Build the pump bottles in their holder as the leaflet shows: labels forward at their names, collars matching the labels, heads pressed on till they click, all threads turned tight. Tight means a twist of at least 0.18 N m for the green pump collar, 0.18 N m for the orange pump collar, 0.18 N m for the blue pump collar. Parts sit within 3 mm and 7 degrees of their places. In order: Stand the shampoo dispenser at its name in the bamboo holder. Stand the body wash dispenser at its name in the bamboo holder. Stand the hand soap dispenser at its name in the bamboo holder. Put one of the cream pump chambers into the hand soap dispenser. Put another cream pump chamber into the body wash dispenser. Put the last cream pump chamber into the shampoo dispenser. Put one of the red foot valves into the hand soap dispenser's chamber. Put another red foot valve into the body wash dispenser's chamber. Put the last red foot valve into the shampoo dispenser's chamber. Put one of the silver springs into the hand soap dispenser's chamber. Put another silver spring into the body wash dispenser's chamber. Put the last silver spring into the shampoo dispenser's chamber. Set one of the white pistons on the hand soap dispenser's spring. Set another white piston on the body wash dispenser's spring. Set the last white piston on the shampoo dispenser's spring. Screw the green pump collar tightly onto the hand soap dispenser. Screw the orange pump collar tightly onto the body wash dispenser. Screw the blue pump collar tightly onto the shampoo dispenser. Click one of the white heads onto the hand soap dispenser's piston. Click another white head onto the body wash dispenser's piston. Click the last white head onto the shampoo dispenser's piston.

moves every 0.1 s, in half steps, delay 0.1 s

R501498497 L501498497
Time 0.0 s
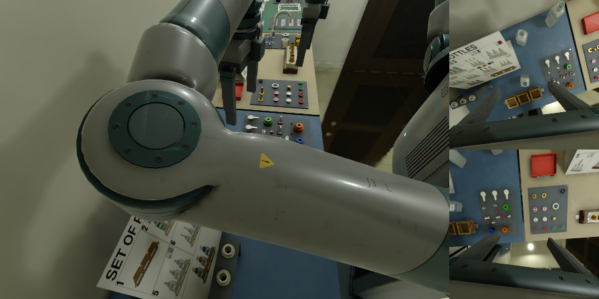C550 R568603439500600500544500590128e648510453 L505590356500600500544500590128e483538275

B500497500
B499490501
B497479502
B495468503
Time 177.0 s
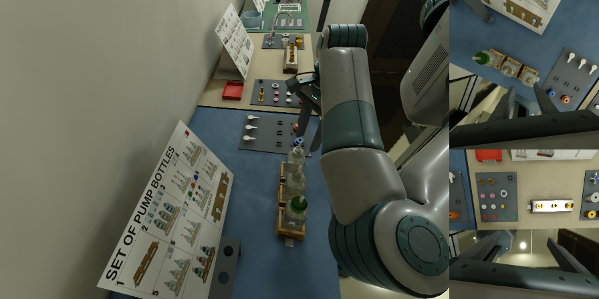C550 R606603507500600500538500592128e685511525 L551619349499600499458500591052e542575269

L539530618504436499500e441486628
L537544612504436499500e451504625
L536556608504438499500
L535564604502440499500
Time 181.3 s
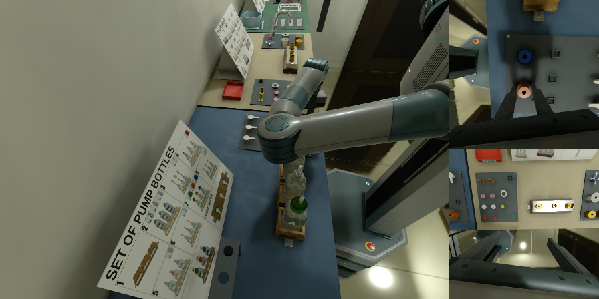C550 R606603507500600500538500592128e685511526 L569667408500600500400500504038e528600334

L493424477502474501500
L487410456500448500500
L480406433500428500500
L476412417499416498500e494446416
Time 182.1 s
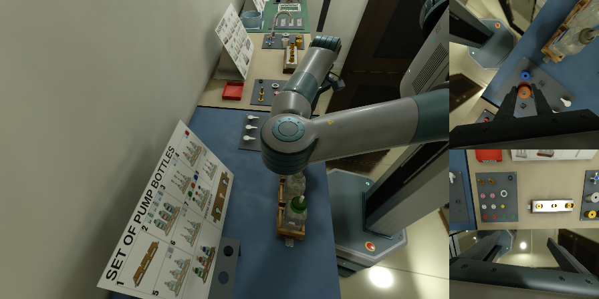C550 R606603507500600500538500592128e685511526 L562639388500600501425500434038e526582309

Re496500499 L473422408500394500500e523442393
Re496502499 L473426406499394498500e531446391
L471434402498394499500e539452391
L468436399498396499500
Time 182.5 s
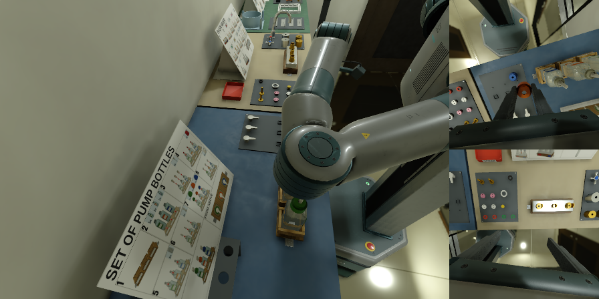C550 R606604507500600500538500592128e685511526 L558627374500600501472501404038e529574294

L467446395498396501500
L466456391500398500500
L465464385500402500500
L464472383500408500500
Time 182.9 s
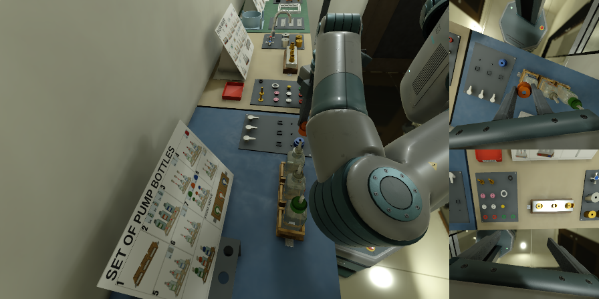C550 R606603507500600500538500592128e685511526 L551617353500600501543501409038e543567267

L466478391498418501500
L471486402498430501500
L478502425498450501500
L485518450498468501500
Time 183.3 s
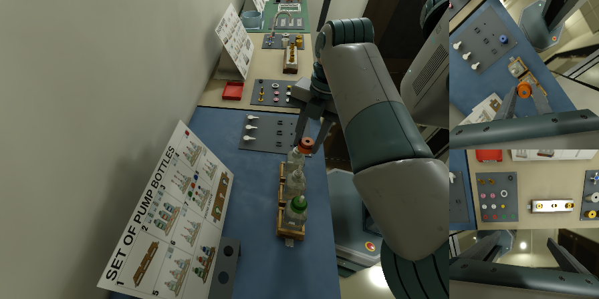C550 R606603507500600500538500592128e685511526 L545613334500600501580500440038e557568251

L493520475498484501500
L497514490
hold
hold
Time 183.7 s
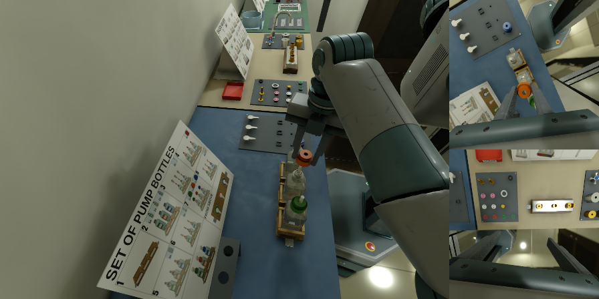C550 R606603507500600500538500592128e685511526 L543617330500600500586500449038e559569249

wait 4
L502498501
hold
hold
hold
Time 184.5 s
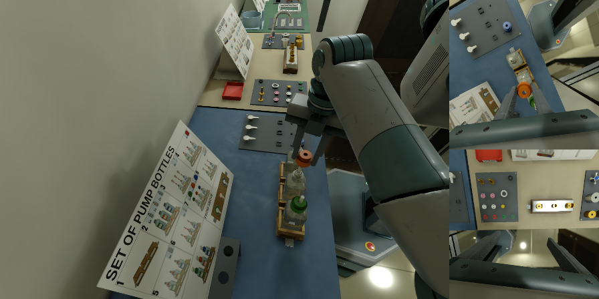C550 R606603507500600500538500592128e685511526 L543617330500600500586500449038e559569249

L502516499
L502536499
L501554498
L501562498
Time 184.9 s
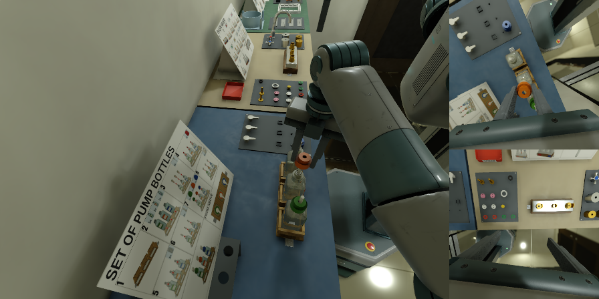C550 R606603507500600500538500592128e685511526 L543622330500600500586500449038e560571248

L501558498
L502548499e505510494
L502530499
L502514501
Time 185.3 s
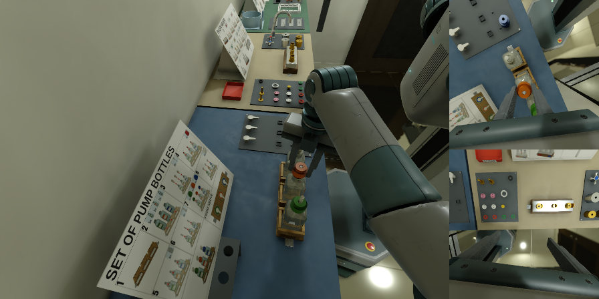C550 R606603507500600500538500592128e685511526 L543630330500600500586500449038e561574247

hold
L502500499
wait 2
L502504499
L502510499
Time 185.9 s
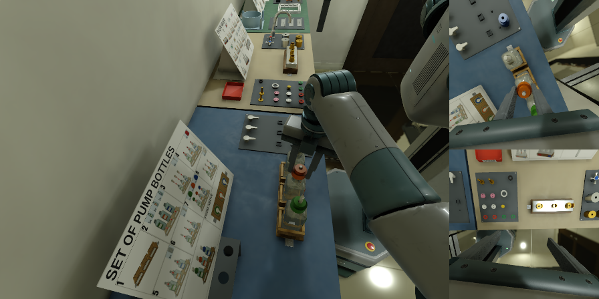C550 R606603507500600500538500592128e685511526 L543632329500600500586500449038e561574247

L502516499
L502516499500506500500
L502512499500544500500
L502504499500586500500
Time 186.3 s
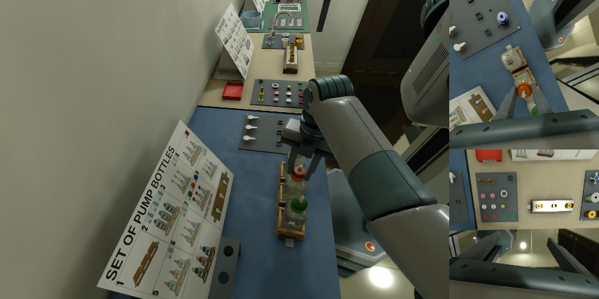C550 R606603507500600500538500592128e685511526 L543634329500600500585500447038e561574247

L502504499500616500500
L502504499500626500500
L502504499500628500500e499500498
L502504499500628500500
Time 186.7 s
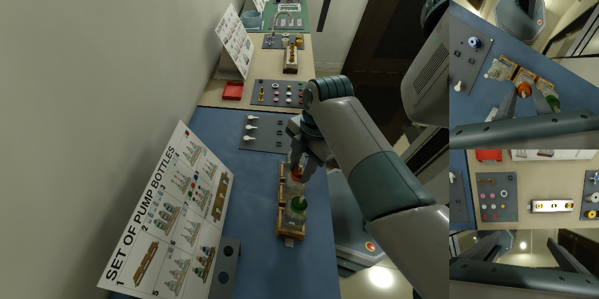C550 R606603507500600500538500592128e685511526 L543634329500600500533500406038e561575247

L502504499502630499500
L502504499502630499500
L502504499502630499500
L500504500502630499500e501500498
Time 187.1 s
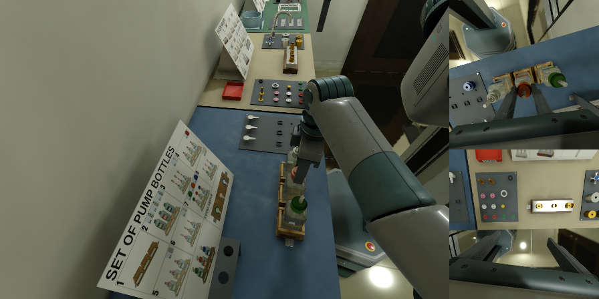C550 R606603507500600500538500592128e685511526 L543635329500600499448500415038e561575247

L500504500502630499500
L500504500502630499500
L502504501502628499500
L502504501500628500500
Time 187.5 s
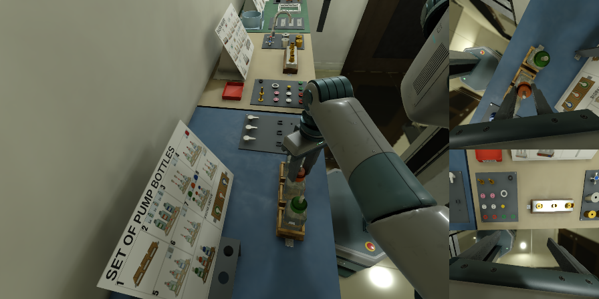C550 R606603507500600500538500592128e685511526 L543635329500600500403500476038e561575247

L502504501500630500500e498500501
L502504501500630500500
L502504501502630499500
L502504501502630499500
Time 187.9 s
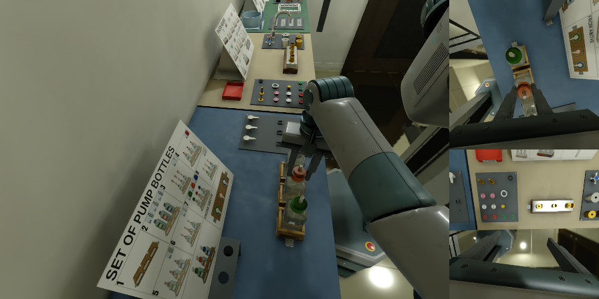C550 R606603507500600500538500592128e685511526 L543635329499600500410500543038e561575247

L502504499500630500500
L501504502500630500500e496498501
L501504502500630500500
L502504501500628500500
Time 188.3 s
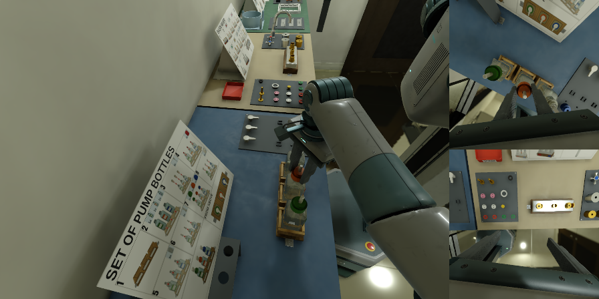C550 R606603507500600500538500592128e685511526 L543635329500600500467500594038e561576247

L502504501500628500500
L502504501500622500500
L502504501500586500500
L502504499500546500500
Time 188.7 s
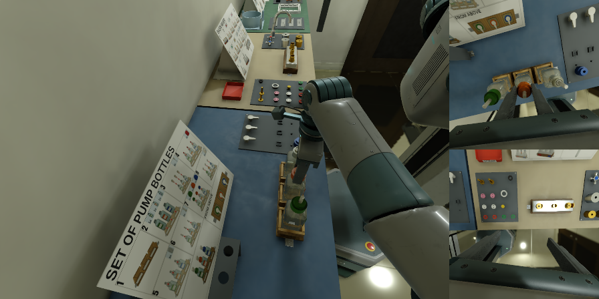C550 R606603507500600500538500592128e685511526 L543635329500600500540500591038e561576247

hold
hold
hold
L502504499500500500514
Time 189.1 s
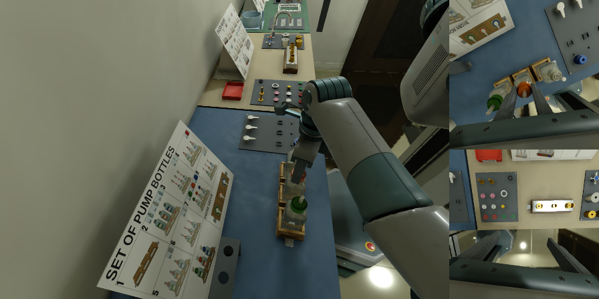C550 R606603507500600500538500592128e685511526 L543635329500600500551500586038e561576247

hold
hold
hold
L502496501501492502500
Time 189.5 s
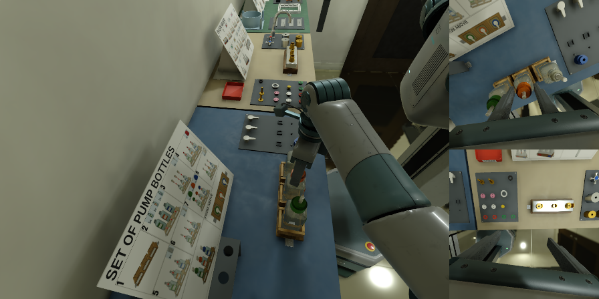C550 R606603507500600500538500592128e685511526 L543636329500600500551500586052e561576247

L502498499501456502500
L502498499501414502500e499494498
L502498499500386500500
L502498499500376500500
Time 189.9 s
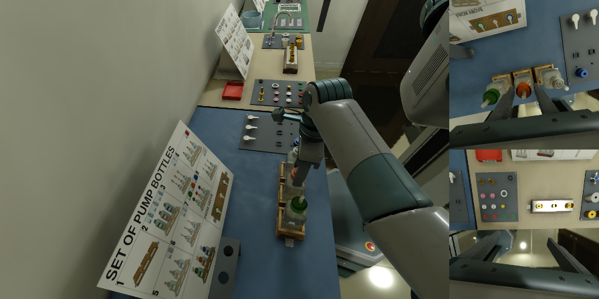C550 R606603507500600500538500592128e685511526 L543636329500600500512500599052e561576247

L502498499502374499500
L504500499502372499500
L504498499500372500500
L502498499500372500500e498496501
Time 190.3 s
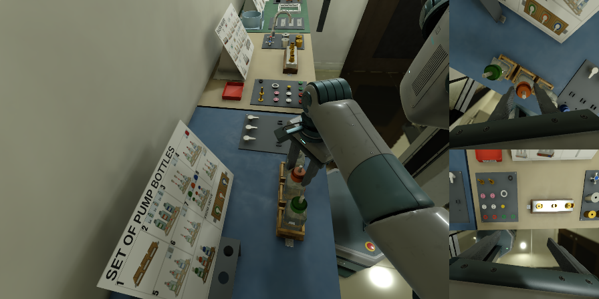C550 R606603507500600500538500592128e685511526 L543636329500600500447500585052e561576247

L502498499500372500500
L502498499501372502500
L502500499500372500500
L502498499500372500500
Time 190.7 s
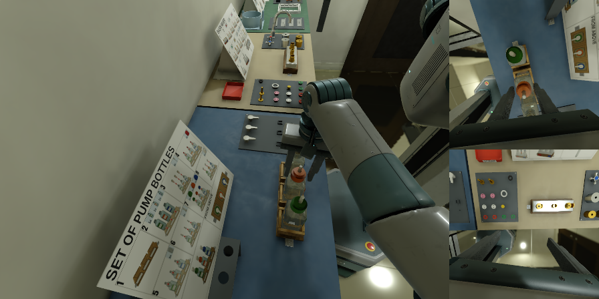C550 R606603507500600500538500592128e685511526 L543636329500600500403500522052e561575247

L502498499500372500500e498496501
L502498499501372502500
L502498499501372502500
L504500499500372500500
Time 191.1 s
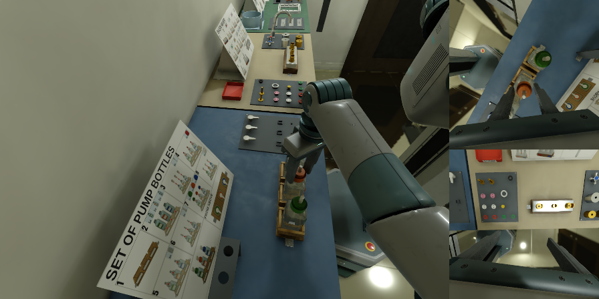C550 R606603507500600500538500592128e685511526 L543636329500600500415500447052e562575247

L504498499500372500500
L502498499500372500500
L502498499500372500500e497496503
L502500499500372500500
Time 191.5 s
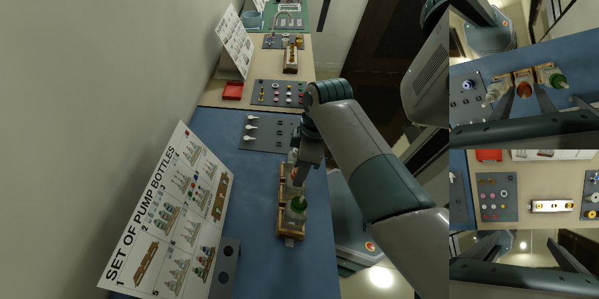C550 R606603507500600500538500592128e685511526 L543636329500600500478500403052e562576246

L502498499500372500500
L502498499500372500500
L502498499500372500500
L502500499500378500500e497496503
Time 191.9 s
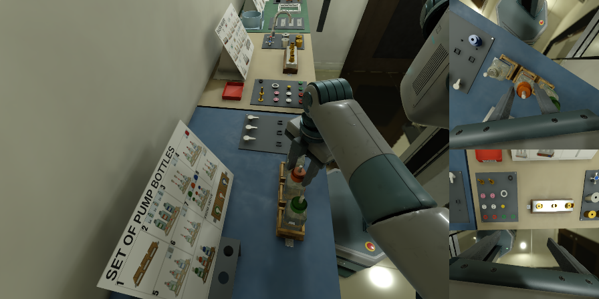C550 R606603507500600500538500592128e685511526 L543636329500600500561500421052e562575246

L502498499500416500500
L502498499500458500500
hold
hold
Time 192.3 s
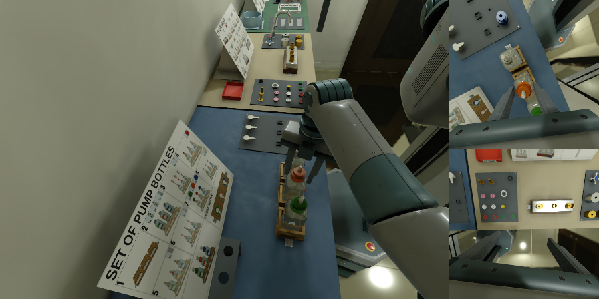C550 R606603507500600500538500592128e685511526 L543636329500600500586500449052e562575246

hold
L502498499500500500460
L502498499500500500460
L502498499500500500460
L502498499500500500490
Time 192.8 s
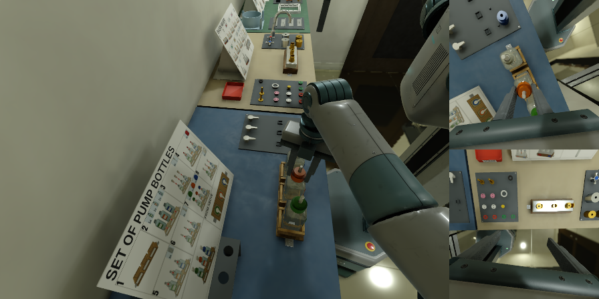C550 R606603507500600500538500592128e685511526 L543636329500600500586500449039e562575246

L502498499500500500490
L502498499500500500490
L502498499500508500500
L502498499501544502500
L502498499501584502500
L502498499501614502500
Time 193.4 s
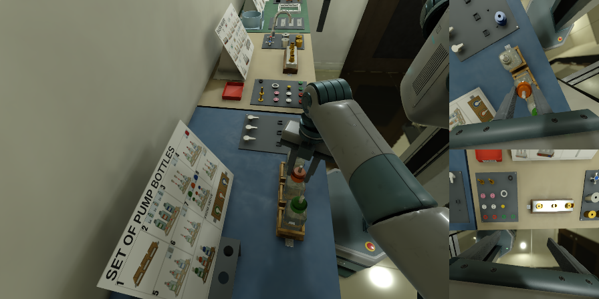C550 R606603507500600500538500592128e685511526 L543636329500600500582500442038e562575246

L502498501501624502500
L502500501501628502500
L501500502500628500500e496498501
L500500500500628500500
